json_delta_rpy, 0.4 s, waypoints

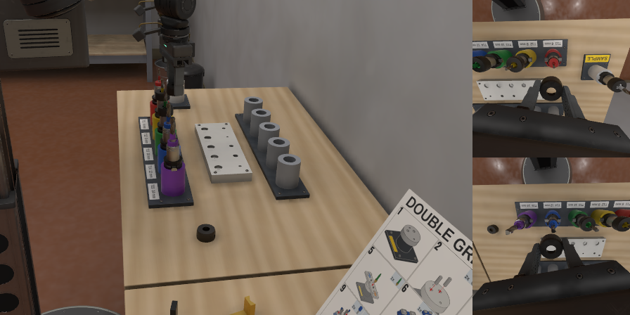R 333 13 252, 0 0 -100, -11 99 0, 41. L 378 309 236, 1 -1 -100, 34 94 0, 41. Base. Camera 71 -1223 738, 29 83 -47, 95 -30 6

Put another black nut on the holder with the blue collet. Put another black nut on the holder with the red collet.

{"right": {"position": {"x": 7.8, "y": -6.4, "z": -2.3}, "rotation": {"roll": 0.4, "pitch": 0.3, "yaw": -0.1}, "grip": 0.01}, "left": {"position": {"x": 9.0, "y": -6.5, "z": -0.7}, "rotation": {"roll": 0.3, "pitch": 0.4, "yaw": 0.0}, "grip": 0.28}, "base": {"forward": -24.4, "left": -0.5, "turn_left": 2.4}}
